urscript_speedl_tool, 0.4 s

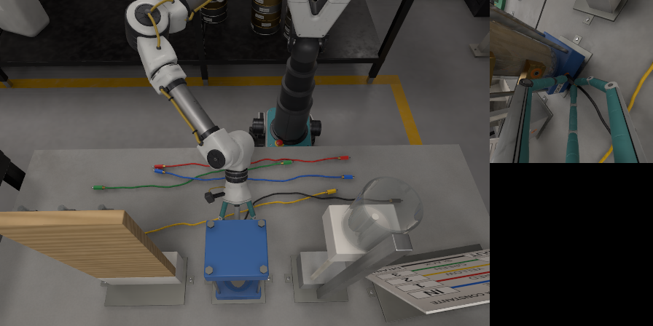R -16 902 249, 1 76 -64, -1 64 76, 15, tips 0 -17 200, 7 10 199, -7 10 199. Base. Camera 1738, 0 87 50, 100 0 0

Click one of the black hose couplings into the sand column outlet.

speedl(in_tool([0.000, -0.016, 0.006, 0.00, 0.00, 0.00]), a=5)
rq_move(252)
set_thumb([0.000, 0.000, 0.000])
set_index([0.000, 0.000, 0.000])
set_middle([0.000, 0.000, 0.000])
set_base([0.000, 0.000, 0.000])
